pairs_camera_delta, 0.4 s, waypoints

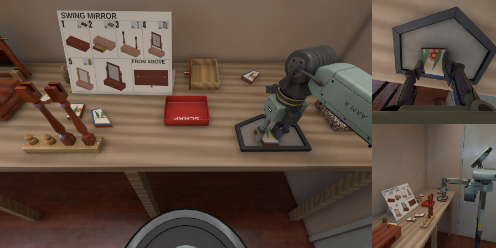R 261 35 560, 0 66 75, 98 -13 12, 47. Base. Head 0 49. Camera 475, 0 -66 -75

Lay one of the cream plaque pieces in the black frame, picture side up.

position x=+0 y=+0 z=+0 grip=+15
